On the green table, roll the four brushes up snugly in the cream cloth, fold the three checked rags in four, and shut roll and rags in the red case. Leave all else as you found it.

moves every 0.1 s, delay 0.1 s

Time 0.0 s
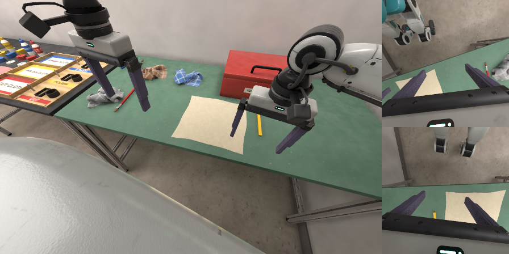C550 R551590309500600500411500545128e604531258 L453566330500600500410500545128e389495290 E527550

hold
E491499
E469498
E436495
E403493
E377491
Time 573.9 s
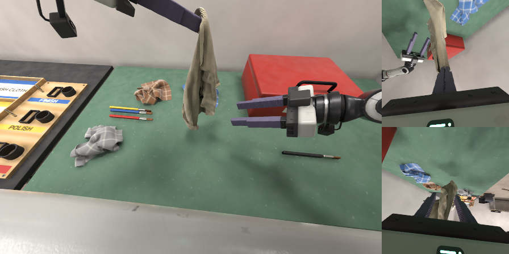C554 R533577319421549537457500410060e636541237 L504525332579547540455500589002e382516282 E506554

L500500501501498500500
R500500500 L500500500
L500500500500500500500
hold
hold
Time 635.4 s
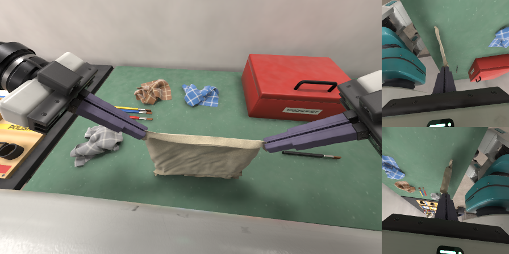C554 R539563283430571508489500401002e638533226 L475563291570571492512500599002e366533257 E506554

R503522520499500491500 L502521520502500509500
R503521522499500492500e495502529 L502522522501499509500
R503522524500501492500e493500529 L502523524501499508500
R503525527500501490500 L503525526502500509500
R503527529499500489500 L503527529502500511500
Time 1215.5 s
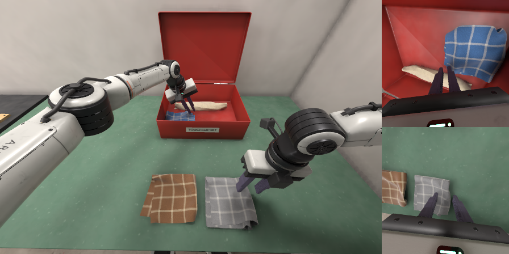C546 R545609289491600501600509496048e620519272 L502611388530591528410536478014e449541302 E500546

R500508499 L495482487494493500540
R500508500 L493481484493491501540
R500508500 L493480483493491501540
R500509500 L495480483493492500540
R500509500 L494481483493492500540e491483500
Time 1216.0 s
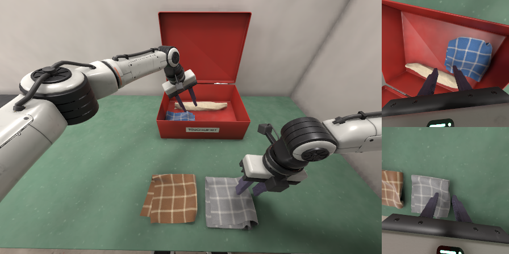C546 R545614288491600500600509496044e620521274 L499601382526594522413533464055e442533303 E500546

R500508500 L494481484493492501524
R500508500 L495482485493492501500
R500505500 L497489490
L499497496498499500500
L500500500
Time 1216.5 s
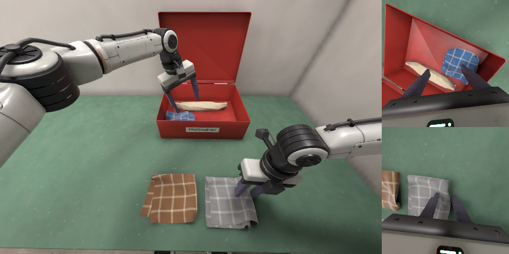C546 R545618288491600500600509496044e619523275 L496591374523596515419527449100e438526302 E500546

hold
hold
hold
R500501500
hold
hold
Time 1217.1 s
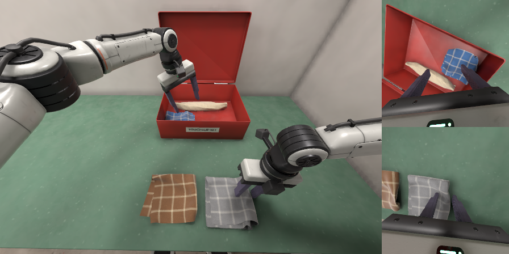C546 R545618288491600501600509496044e619523275 L496591374523596514419527449100e439526302 E500546

R500501500
hold
R500501500500500500497
R499501500
R498501500
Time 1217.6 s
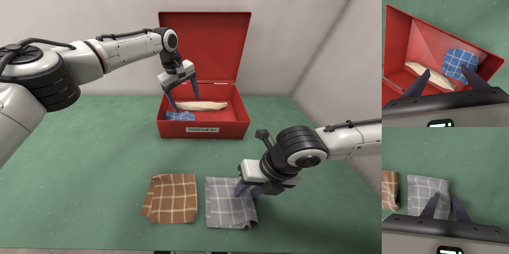C546 R545619288491600500600509496044e619524275 L496591374523596514419527449100e439526302 E500546

R498501501500500500497
R498500501500500500497
R498500500500500500497
R498501500500500500497
R498502500500500500497
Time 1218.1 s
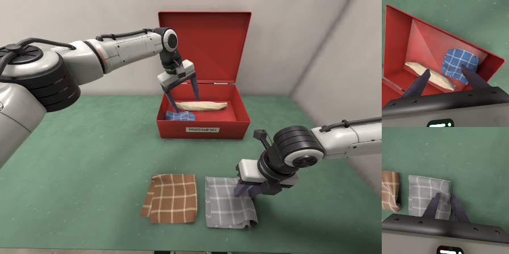C546 R544619288492600500600508496035e618524276 L496591374523596514419527449100e439526302 E500546

R498501500500500500497
R498501500500500500497
R498501500500500500497
R498501500500500500497
R498501500500500501497
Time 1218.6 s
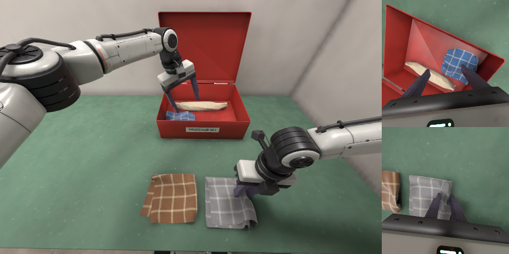C546 R543620288492600500600508496028e617524278 L496591374523596514419527449100e439526302 E500546

R498501500500500501497
R498502500500500500497
R498502500500500500497
R498502500500500500497
R498502500500500500497
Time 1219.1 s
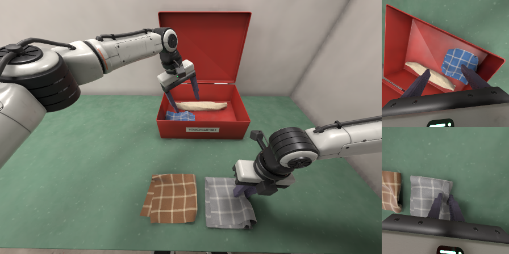C546 R542620288491600501600509496021e617524278 L497591374523596514419527449100e439526302 E500546

R498502500500500500497
R498502500500500500497 L500500500
R498502500500500500497
hold
R500502499499500500497
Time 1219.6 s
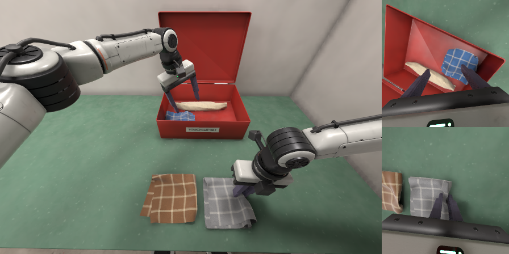C546 R541620289491600501600509496017e616524279 L497591374523596514419527449100e439526302 E500546

hold
R500502500500500500497
hold
R500503500500500500497
hold
R500503499500500500497
hold
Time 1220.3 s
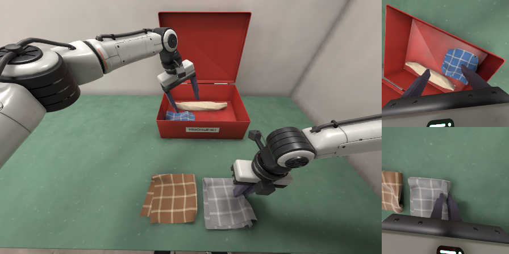C546 R541620289491600501600509496014e616524279 L496591374523596514419527449100e439526302 E500546

hold
R500503500500500500495
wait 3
R500501500
hold
R500502500499500500504
R500501499
hold
R500500500
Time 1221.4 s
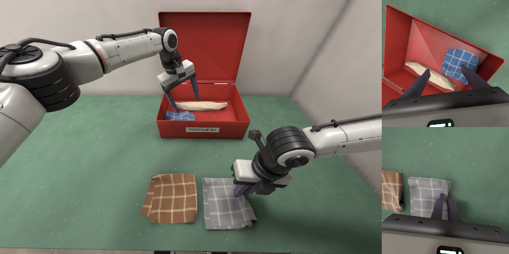C546 R541620288491600500600509496013e616524279 L496591374523596514419527449100e439526302 E500546

hold
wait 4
R500498500 L496495493500504501497
R500494500 L492490487499509502495
R499492500501501500504 L489487485499511503500
R499493500501501500504 L489488485498511503500
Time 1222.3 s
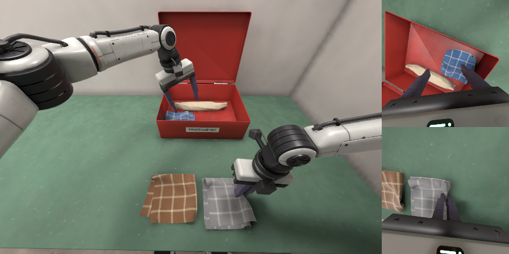C546 R541618288491600500600509496008e616523279 L495589371523597513415526454100e436524302 E500546

R499493500 L490488485498511503500
R499492500500500499504 L490488484498512503495
R499491500500500499504 L490487484499512503500
R498489500501500499500 L490488485499511503497
R497487500502500499500 L489494483499513503500
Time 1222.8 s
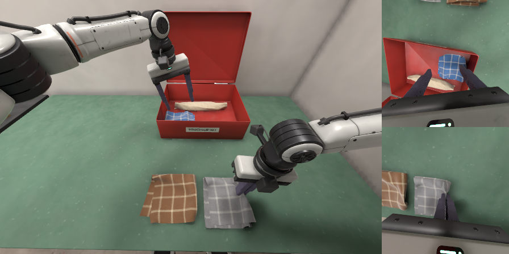C546 R540614288492600501600508495004e616521278 L489582363519598506406520473090e429520300 E500546

R497487500502500499500 L488498480500515503497
R497488500 L487500479500516503500e482495495
R497488500501500499500 L488500479500516502497e484493495
R497488500502500499500 L488500479500516502500e483495494
R496488500502500499500 L488500480500516503500
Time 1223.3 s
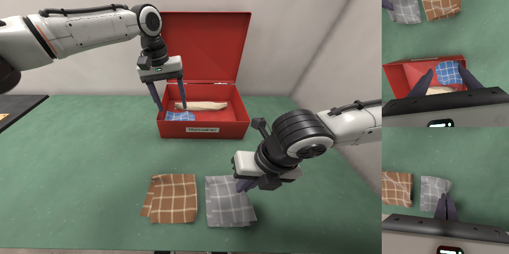C546 R538607288494600504600507495004e614517279 L483580352515599502401515501081e420517298 E500546

R497488500502500499500 L488500480500517503500
R498488501 L488500479500517502495
R498493500 L487500479500516502500
L487500480500516503497
L488500480499516503500
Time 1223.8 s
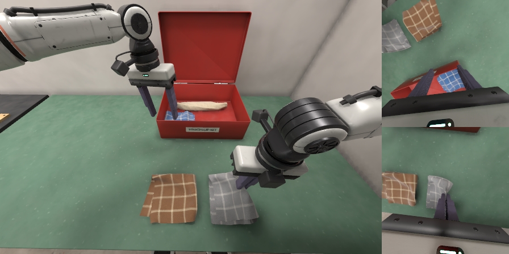C546 R537601288495600507600506496004e613513279 L476580341510599499406510532076e411516294 E500546

L488500480499516502497
L488500480500516502500
L488501480500516502500
L491504480500516502500e488499493
R500500500501500499500 L494508480501516501497e490500494
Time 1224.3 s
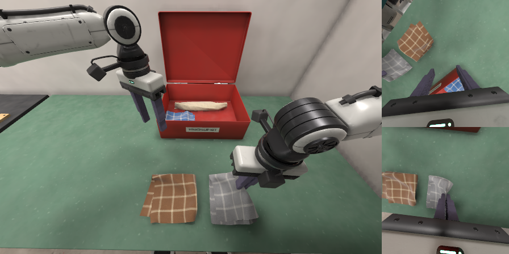C546 R537601288495600507600506496004e613513279 L469580330505600497420506559070e403517290 E500546

L496510480501516501500e491502495
R500500500500500500500 L496510480500516500500
L496510481500516500500
L496510481500516501497
L496509481501516501500
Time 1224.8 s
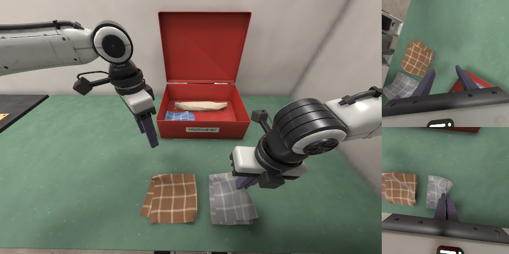C546 R537601288495600508600505496004e612513279 L467585319503600498442504581067e397518287 E500546

L496509481501516500500
L496510480500516500500
L496510480500516501497
L496510481501516501500
L496509481501516500500e492502494
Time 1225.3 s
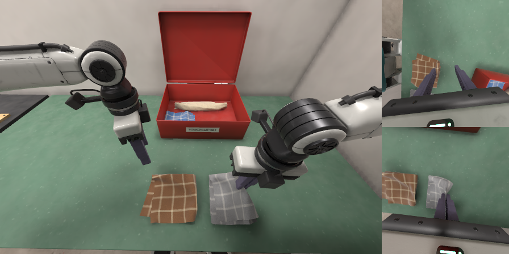C546 R537601288495600507600505496004e612513279 L464591308501600499469502595061e393521285 E500546

L495509481500516500500e493501494
L496509482500515501500
L498506489500509501500
hold
hold
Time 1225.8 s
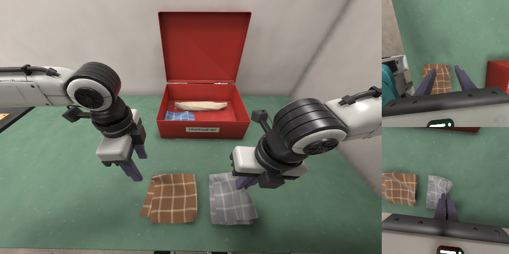C546 R537601288495600507600505496004e612513279 L463595299500600500495500600061e390523282 E500546

R498494501
R497488501501500500500e497490498
R496486502
R496486501501499500500
R496486501 L500500500
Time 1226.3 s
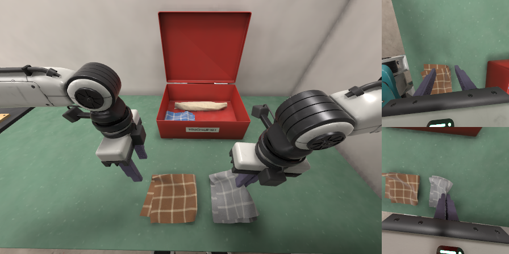C546 R536597289495600509600505496004e611510278 L463595299500600500495500600061e390523282 E500546

R496487501501500500500
R496487502
R496486502501500500500
R495483506502499501500
R494480511502499503500
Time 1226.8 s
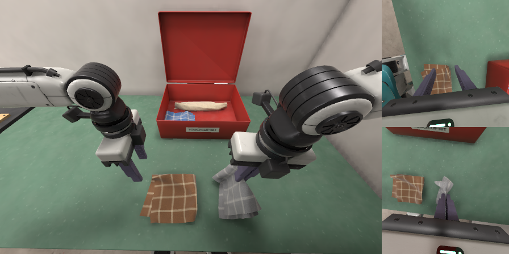C546 R534589290495599510600505496004e610507278 L463595299500600500495500600061e390523282 E500546

R495479513502500503500
R496479514502500503500e502493493
R495479514502500503500
R495479514502500503500
R495479514502500503500
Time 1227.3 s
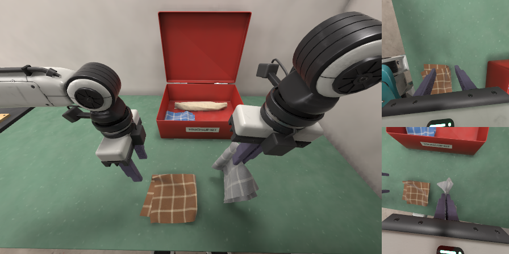C546 R531578297490599514599510497004e611503275 L463595299500600500495500600061e390523282 E500546

R495479514502499503500
R494482516501499503500
R493485519501499503500
R493486521501499503500
R493485521502499504500e496498502
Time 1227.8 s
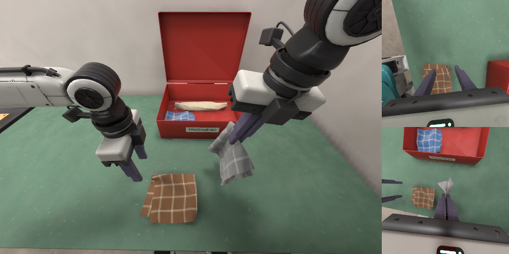C546 R527567305484597516599516499004e611503275 L462595299500600500495500600061e390523282 E500546

R493485521502499504500e496497502
R493485521501499504500e495498503
R493486520501499504500
R493485521502498503500
R493485521502498503500
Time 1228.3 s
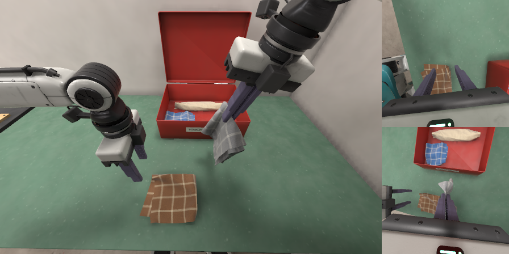C546 R524559317477596518597523501004e608502276 L463595299500600500495500600061e390523282 E500546

R493486519501499503500
R496492511
R499497504501500501500
hold
R500500500
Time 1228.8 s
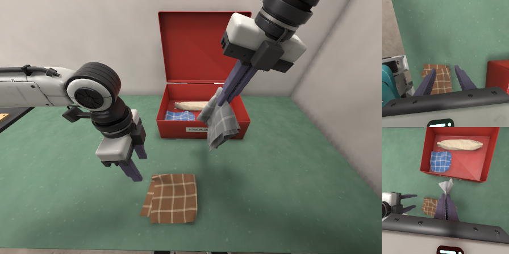C546 R521554324474595519596526504004e605502279 L463595299500600500495500600061e390523282 E500546

hold
hold
hold
hold
hold
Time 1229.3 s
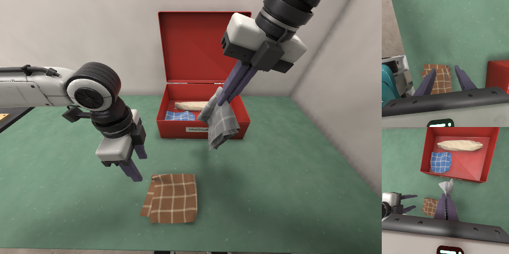C546 R521554324473594519596527504004e606502279 L463595299500600500495500600061e390523282 E500546

hold
hold
hold
hold
hold
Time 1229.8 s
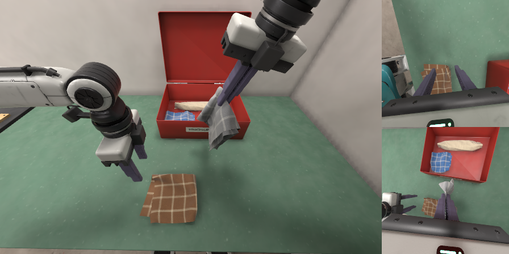C546 R521554324473594519596526504004e606502279 L462595299500600500495500600061e390523282 E500546

hold
hold
hold
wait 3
R494495509500499503500
R488491519500498505500
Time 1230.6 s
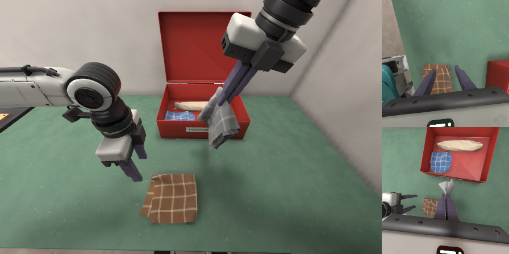C546 R521554324473594519596527504004e606502279 L462595299500600500495500600061e390523282 E500546

R485490524499498505500e487500510
R485489524500498506500
R485488523501498506500
R485489523501498506500
R485489524500498506500
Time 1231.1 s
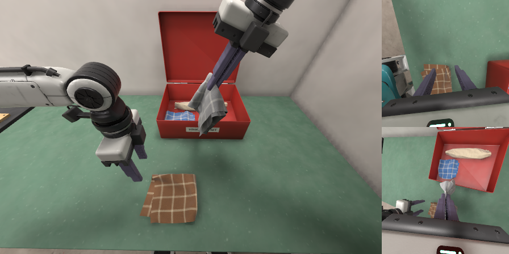C546 R513548336463591517593536507004e599503284 L462595299500600500495500600061e390523282 E500546

R486490524500498506500
R486496523501498505500e484503511
R486502523501498504500e484503510
R485504523501498504500
R485504523500498504500
